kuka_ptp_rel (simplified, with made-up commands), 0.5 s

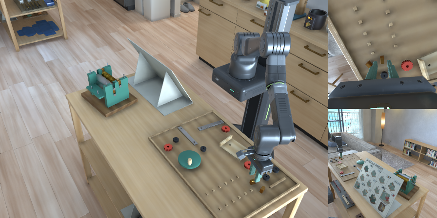R joints -58 70 47 0 64 70, 483 548 58, 0 0 -100, -22 -98 0, 28. Torso joints 491. Base. Camera 1235 1060 1073, -41 -66 -63, -85 53 0

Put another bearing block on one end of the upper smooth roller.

PTP_REL {A1 0.01, A2 1.82, A3 -0.10, A4 0.00, A5 -1.73, A6 -0.01}
